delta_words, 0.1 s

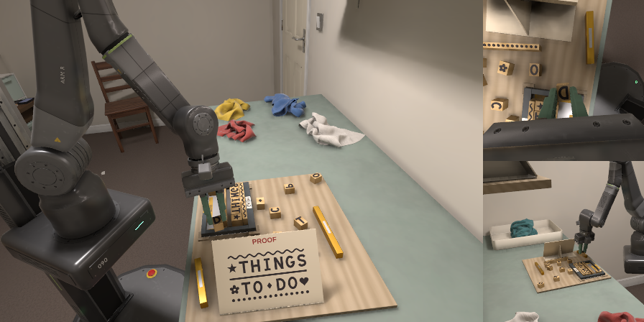R -97 433 455, 8 96 -25, -96 0 -28, 21. Base. Camera 519, -5 53 85, 100 9 0

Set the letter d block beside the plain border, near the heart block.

R left 8 down 1 away 36 ccw 22 close 3
